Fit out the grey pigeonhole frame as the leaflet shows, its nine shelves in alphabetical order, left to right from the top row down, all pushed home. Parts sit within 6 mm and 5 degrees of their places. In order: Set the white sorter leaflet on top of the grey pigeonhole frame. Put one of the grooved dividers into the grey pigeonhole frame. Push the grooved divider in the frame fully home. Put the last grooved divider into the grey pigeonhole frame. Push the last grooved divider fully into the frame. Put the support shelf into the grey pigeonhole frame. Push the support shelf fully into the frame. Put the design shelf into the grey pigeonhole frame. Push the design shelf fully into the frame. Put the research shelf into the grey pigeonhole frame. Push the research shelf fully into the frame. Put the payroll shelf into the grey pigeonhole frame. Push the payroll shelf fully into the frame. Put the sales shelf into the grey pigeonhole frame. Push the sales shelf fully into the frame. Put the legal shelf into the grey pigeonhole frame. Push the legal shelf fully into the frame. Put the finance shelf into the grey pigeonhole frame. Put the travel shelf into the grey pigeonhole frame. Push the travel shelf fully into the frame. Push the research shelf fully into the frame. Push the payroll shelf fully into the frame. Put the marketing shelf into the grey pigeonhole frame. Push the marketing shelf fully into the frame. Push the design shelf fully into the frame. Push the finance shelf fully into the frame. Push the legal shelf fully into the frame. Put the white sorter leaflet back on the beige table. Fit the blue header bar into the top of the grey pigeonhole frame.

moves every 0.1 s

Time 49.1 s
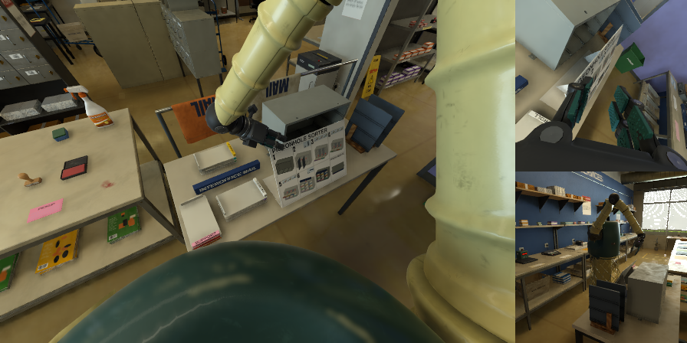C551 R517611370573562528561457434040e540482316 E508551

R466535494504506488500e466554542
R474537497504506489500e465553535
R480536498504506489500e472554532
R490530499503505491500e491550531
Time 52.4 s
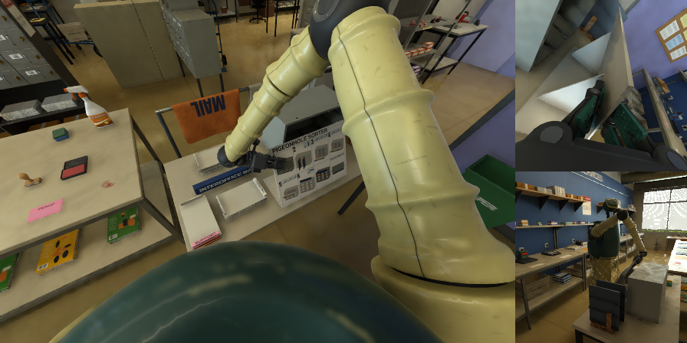C551 R527644374589541520540450423003e539520343 E508551

R500476500e507481492
R500472500e507480491
R500476499e502484491
R499486500501500498500
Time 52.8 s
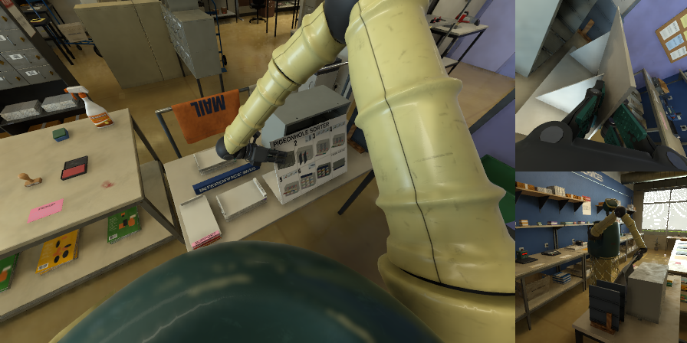C551 R527633374588542520541450424003e543512340 E508551

R499495500
hold
R500500500501500498500
R500498499
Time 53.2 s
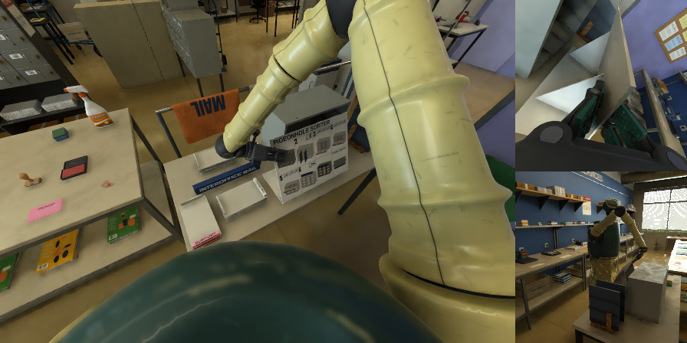C551 R527632374588542520541451423003e543511339 E508551

R501487499
R503473498501500498500e508481490
R507461497e515473485
R511453498e517466479
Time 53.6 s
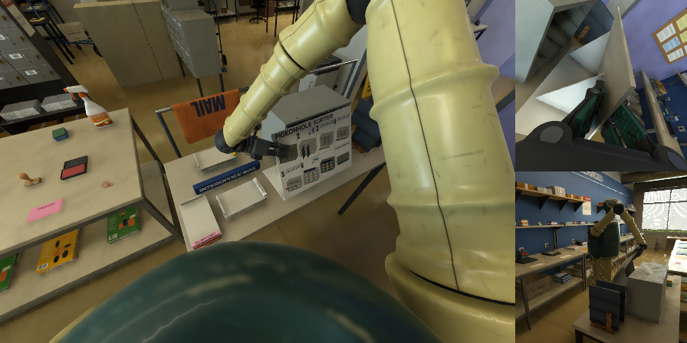C551 R529622374588542521541451423003e547503335 E508551

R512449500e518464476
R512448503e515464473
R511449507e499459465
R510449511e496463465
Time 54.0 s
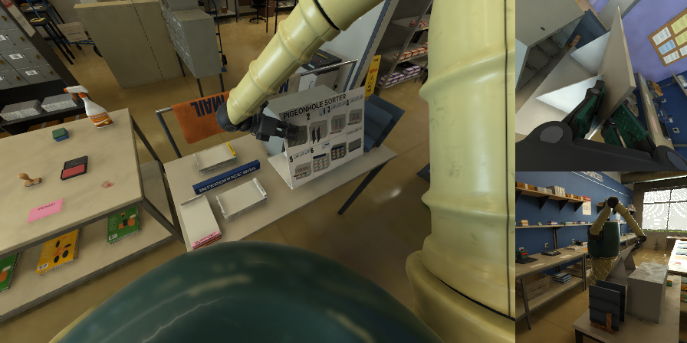C551 R534600375588542520541450424003e553487322 E508551

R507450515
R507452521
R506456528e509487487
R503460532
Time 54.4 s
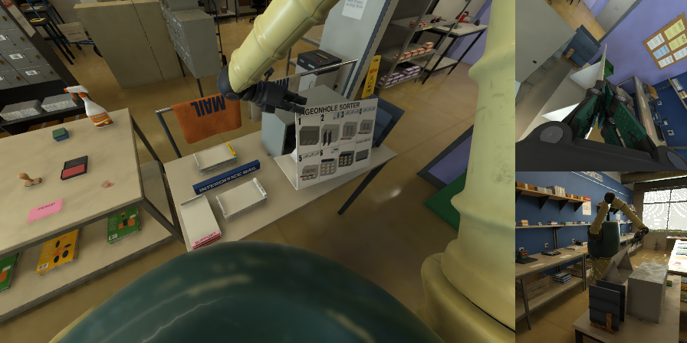C551 R538579384589541520541451423003e557478313 E508551

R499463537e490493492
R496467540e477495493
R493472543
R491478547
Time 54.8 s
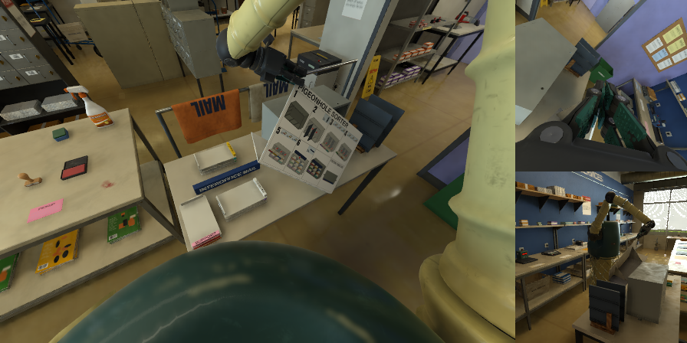C551 R537564402589541520540451423003e551477312 E508551

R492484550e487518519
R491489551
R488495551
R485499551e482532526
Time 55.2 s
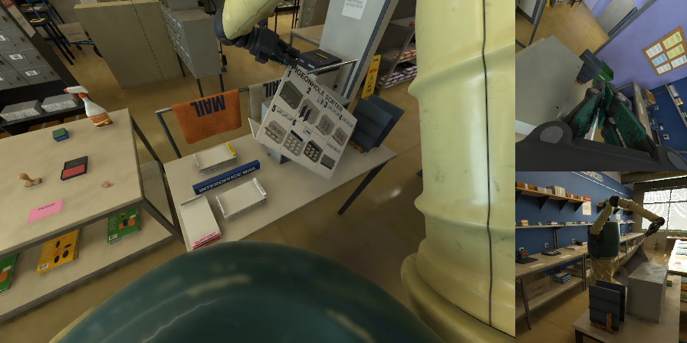C551 R533559421589541519540449424003e543487322 E508551

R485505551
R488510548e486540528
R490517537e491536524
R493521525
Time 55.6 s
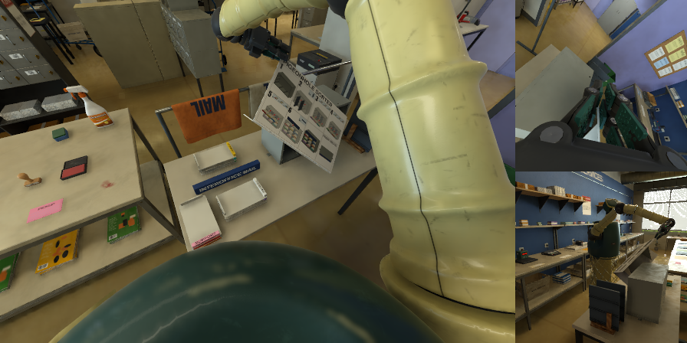C552 R527563443589541518540448425008e537505334 E508551

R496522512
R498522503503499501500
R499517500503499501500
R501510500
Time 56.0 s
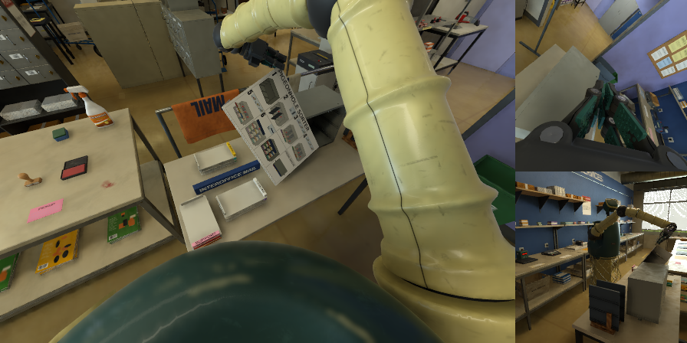C551 R527571447589541519540449424003e535511338 E508551

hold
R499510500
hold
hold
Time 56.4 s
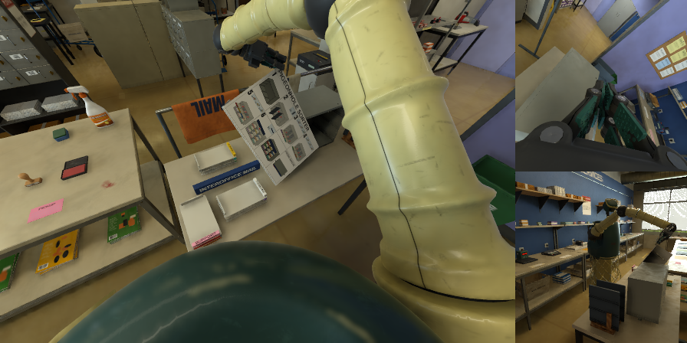C551 R527571447590540520540449424003e535511338 E508551

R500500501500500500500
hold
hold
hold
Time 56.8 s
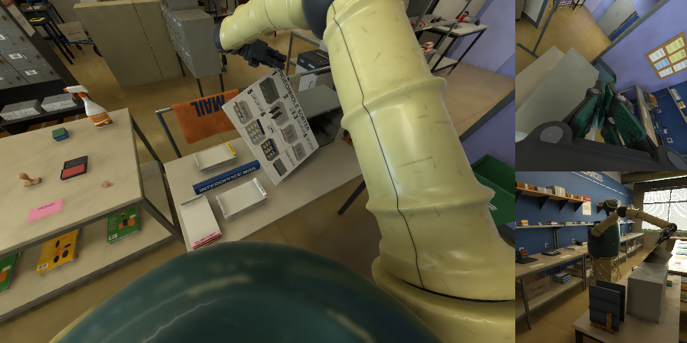C551 R527571447590539519539448424003e534511337 E508551

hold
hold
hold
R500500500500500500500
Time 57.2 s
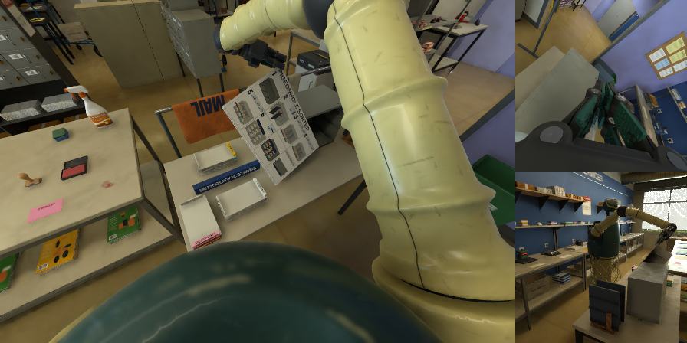C551 R527571447590539520539448424003e534511338 E508551

hold
hold
hold
R500500500501500500524
hold
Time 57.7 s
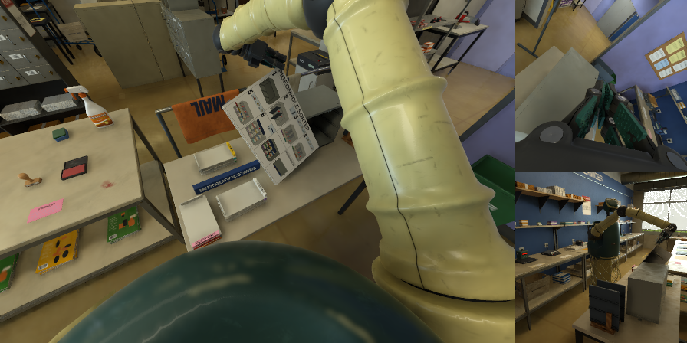C551 R527571447590539520539448424009e534511338 E508551

hold
hold
hold
hold
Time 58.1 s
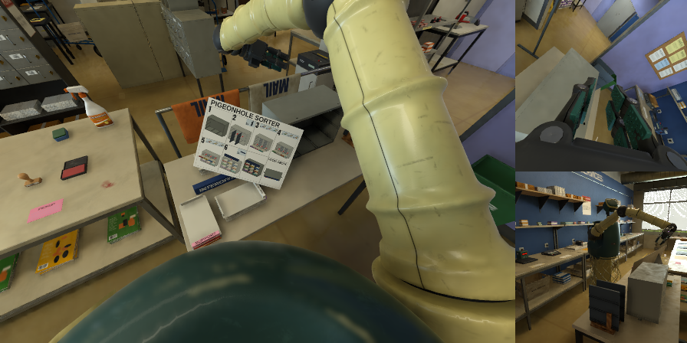C551 R527571447590539520539448424030e534511338 E508551

hold
hold
hold
hold
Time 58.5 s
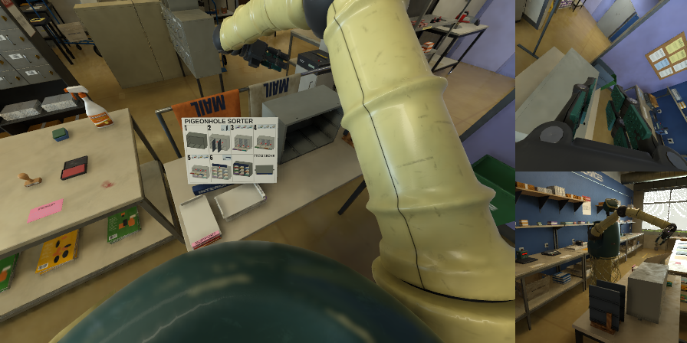C551 R527571447590539520539449424030e534511338 E508551

hold
hold
R497506499502495504510
R494511498503491507500
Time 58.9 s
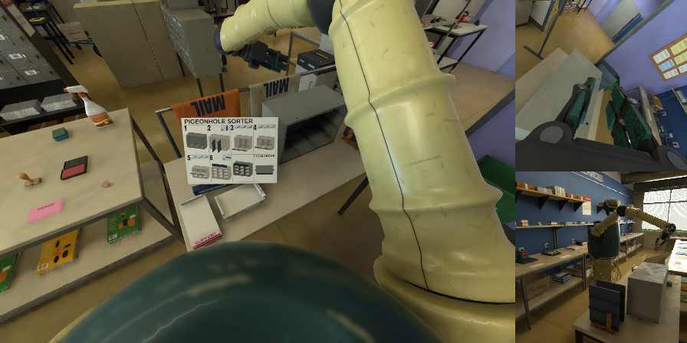C552 R526573446587542525545451425035e535509337 E508551

R493509496503487508500
R491506497503485508500
R489504497502484508500e526478488
R489505497501483509500
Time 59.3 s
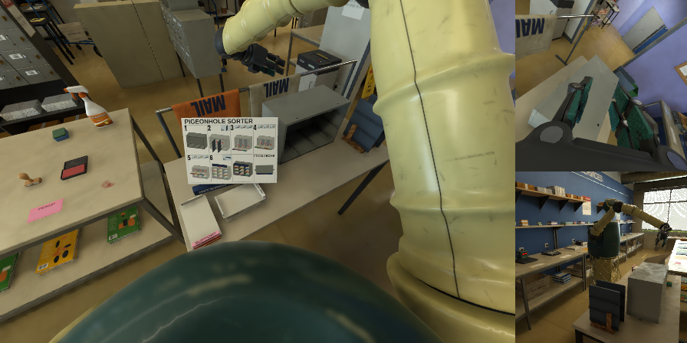C551 R522576445574550545566460436040e544500332 E508551

R489505498501483509500
R488505497501483509500
R486505496500483509500e531488492
R486505496500483509500
